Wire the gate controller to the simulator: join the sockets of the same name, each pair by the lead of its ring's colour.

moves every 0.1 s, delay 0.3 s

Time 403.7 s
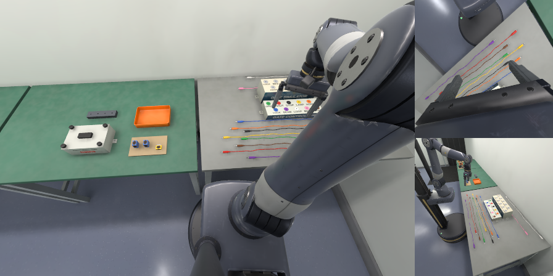C561 R564612345492597477407501537110e542523284

R449509517494511504500
R449509517494511505500
R450509517495510505500
R449510519495510505500
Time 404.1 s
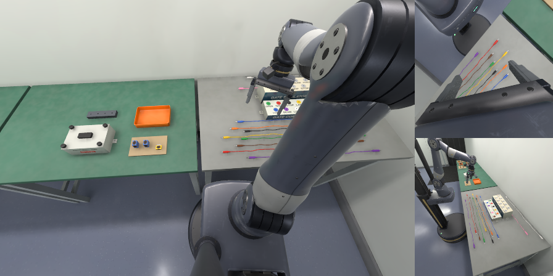C561 R542616352483594469414501551110e540526293

R449509519495511506500
R449509518495511506500
R449509518495510506500
R449509519496510506500
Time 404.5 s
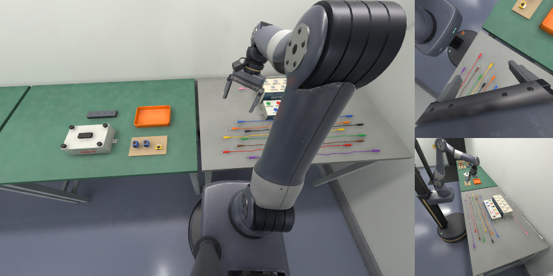C561 R522620359474590465421501562110e537529301

R450508519496511506500
R449508519496511507500
R450509519496511507500
R449509519496511507500
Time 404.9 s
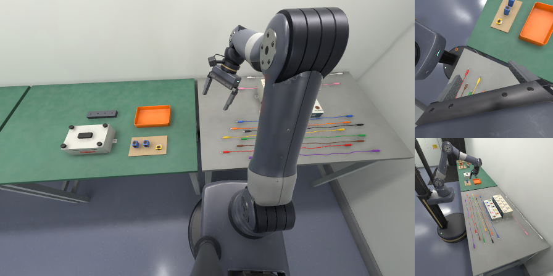C561 R497625367460584463433501575110e529536314

R449508520497511507500
R450508520497510507500
R450508520497510508500
R452507519498510508500
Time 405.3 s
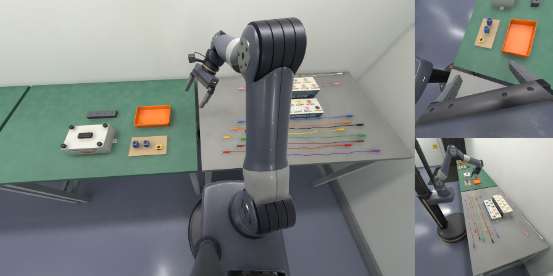C561 R474629376447578465446501584110e522544322

R454506518498510507500
R463505515499509505500
R474504512500506504500
R485501508500504504500
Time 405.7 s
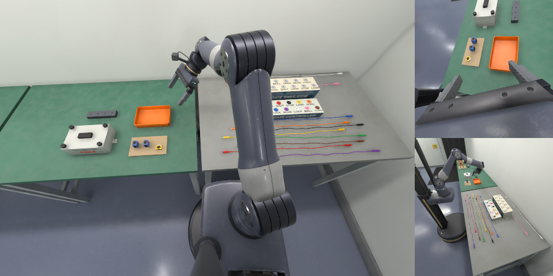C561 R453632383436570470459501591110e514552329

R492500504
R496500501500502501500
R498500500
R500499500
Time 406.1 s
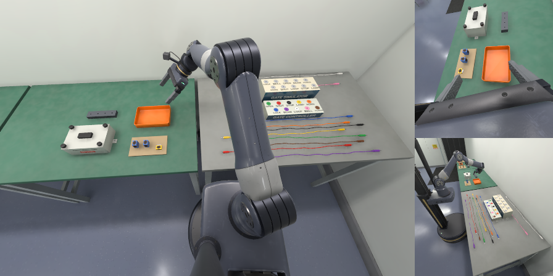C561 R444634387431567473464500593110e511556331

hold
hold
hold
hold
R502498498
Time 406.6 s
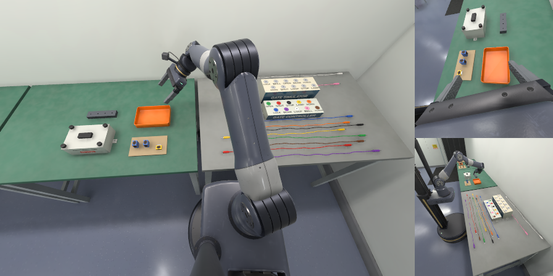C561 R443634388430567474466500594110e510556331

hold
R502498498
hold
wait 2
B501498500
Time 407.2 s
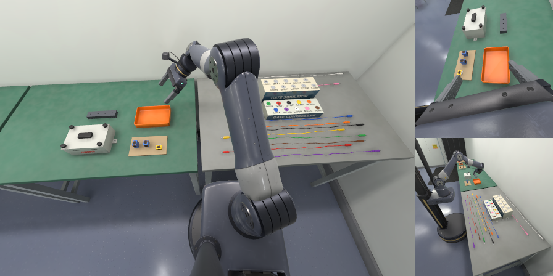C561 R444634387430567474466500594110e511556331

B504493500
B508486500
B511479500
B515472500
B519466500
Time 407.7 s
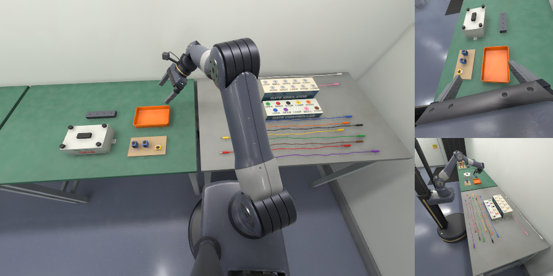C561 R444634387431567474466500594110e511556331

B523460500
B525455500
B528450500
B530446500
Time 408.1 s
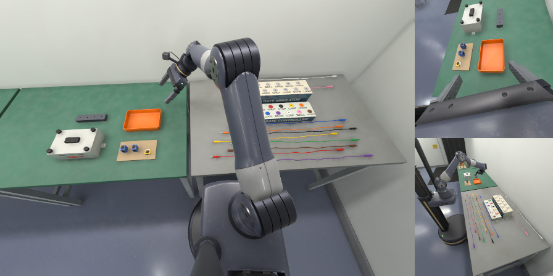C561 R444634387430567474466500594110e511556331

B531443500
B532441500
B534439500
B534439500
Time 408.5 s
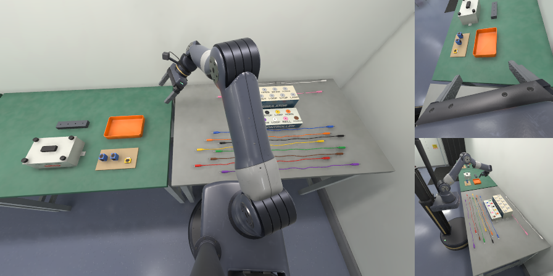C561 R444634387430567474466500594110e508556329

B533441500
B532442500
B531443499
B530446499
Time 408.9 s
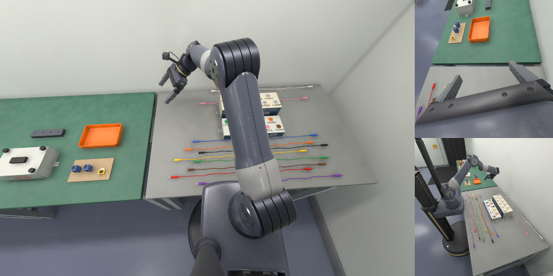C561 R444634387430567474466500594110e510556331

B528450500
B525455500
B522460500
B519465500
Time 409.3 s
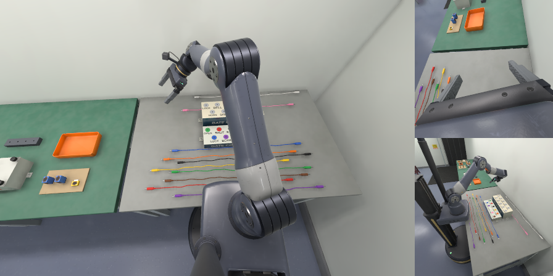C561 R444634387430567474466500594110e510556330

B516471500
B512479500
B508486500
B504493500
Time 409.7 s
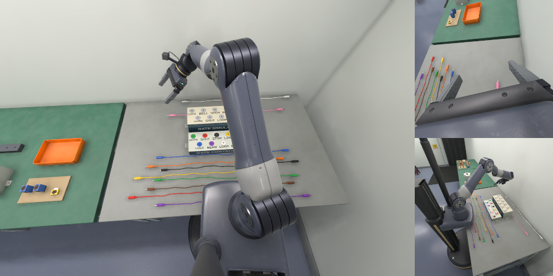C561 R444634387430567474466500594110e509556330

R500499499
hold
hold
hold
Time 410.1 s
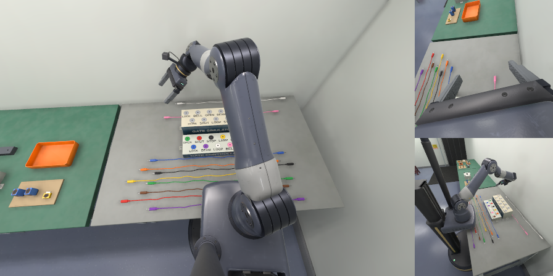C561 R444634387430567474466500594110e510556331

R501501500500500500492
R500512503
R498525508501500500484
R496538513
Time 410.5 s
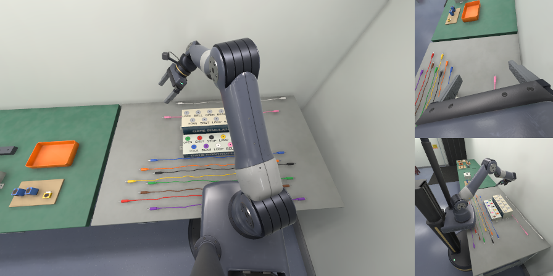C561 R444634387430567474466500594109e510556331

R495545516500500501484
R496549517
R496547515500501500494
R496539509
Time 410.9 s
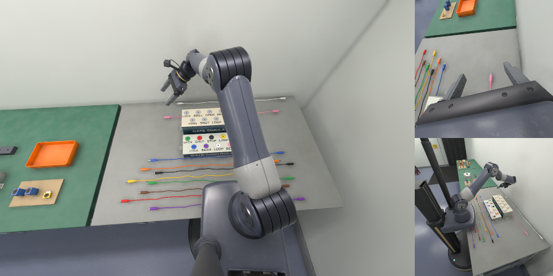C561 R442650393430567474465500594080e508568338

R496528503
R497519501501500501500
R499511500
R500505499500500500500
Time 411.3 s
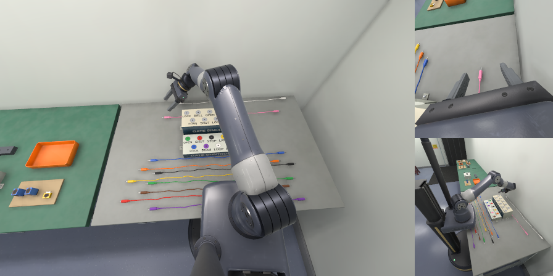C561 R440668397430567474466501594074e505583344

R500502498
hold
R501499499
hold
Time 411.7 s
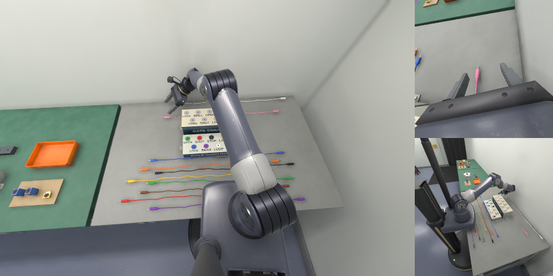C561 R439671397430567474466500594074e505586345

hold
R502500498502502496494
R504501497503504492485
R505501495504505488500
R507502495504507485485
R507501494505507484500
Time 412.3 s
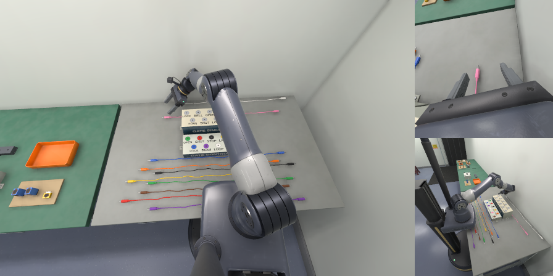C561 R439672397432570477468500595069e504582343

R508501495505507483490
R507501494503507483500
R507501494503507483491
R508501494503507484500
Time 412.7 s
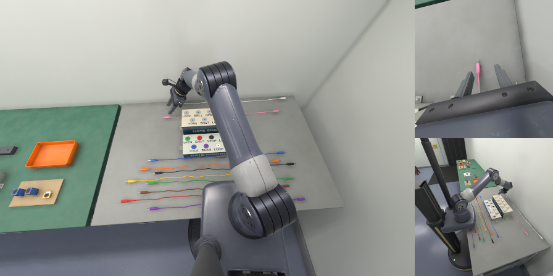C561 R442673395448585488477500597045e500573338

R508500494502507485496
R507500495501505488500
R504500496501503491500
R503500497501502494500
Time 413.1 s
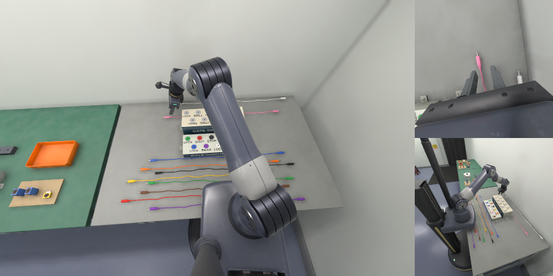C561 R445674393470595496488500599028e496569333

R502499498501502497500
hold
R502499499500500499500
hold
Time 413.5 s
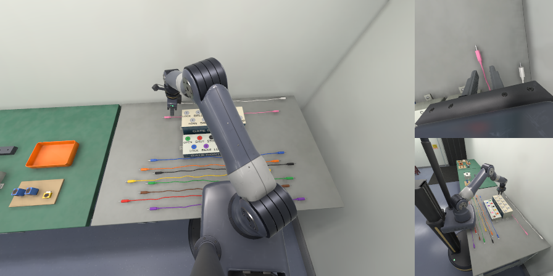C561 R447674392481598499492500600028e494568332

hold
hold
R491504497500500500492
R481510494
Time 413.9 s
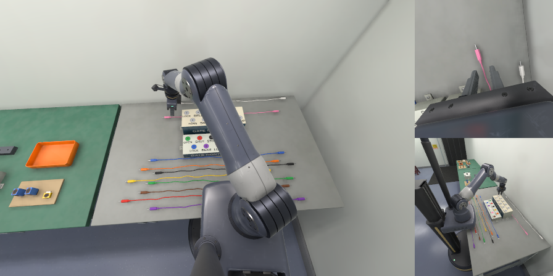C561 R447674392483598499493500600028e494568332

R479515494
R485516495
R492514497
R497511499
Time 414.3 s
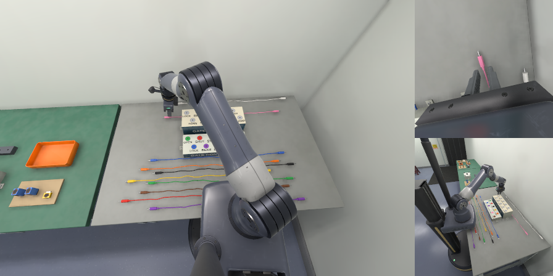C561 R441677390483599499493500600020e491571332

hold
R501501499
hold
R501499499500500500480
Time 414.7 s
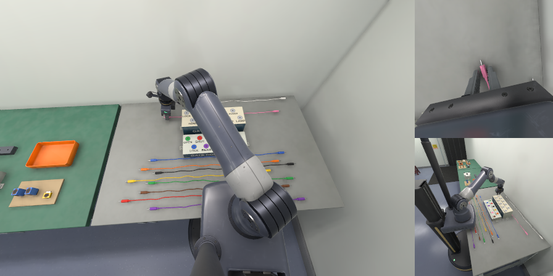C561 R438684389483599499493500600020e488577332

hold
hold
hold
hold
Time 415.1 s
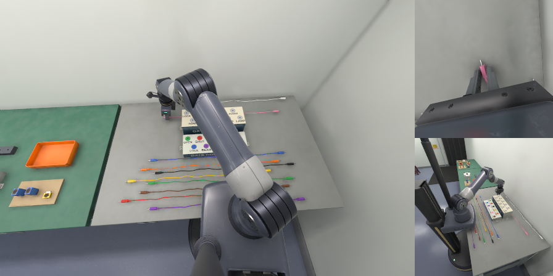C561 R438684389483599499493500600011e488577332

hold
R491492498
R481487498
R471490497
R469498497
R477506497
